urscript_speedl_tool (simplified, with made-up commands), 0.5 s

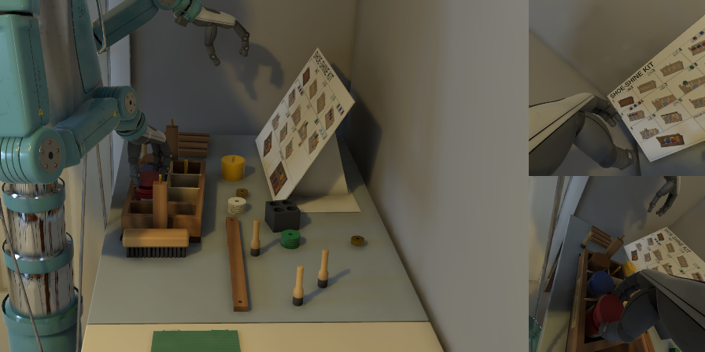R -211 707 1531, 1 100 1, 57 -1 82, 48, tips 15 16 124, 24 79 125, 6 78 125. L -57 536 1880, 28 96 11, -89 30 -35, 55, tips 16 -11 124, 24 -82 125, 6 -81 125. Base. Camera 800, 2 41 91, 100 -5 0

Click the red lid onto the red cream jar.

right: speedl(in_tool([-0.004, -0.004, 0.026, 0.02, 0.02, 0.00]), a=5)
right: rq_move(168)
right: set_thumb([0.003, 0.003, 0.000])
right: set_index([-0.003, -0.001, 0.000])
right: set_middle([0.000, 0.000, 0.000])
left: speedl(in_tool([0.000, 0.000, 0.000, 0.00, 0.00, 0.00]), a=5)
left: rq_move(109)
left: set_thumb([0.000, 0.000, 0.000])
left: set_index([0.000, 0.000, 0.000])
left: set_middle([0.000, 0.000, 0.000])
set_base([0.000, 0.000, 0.000])
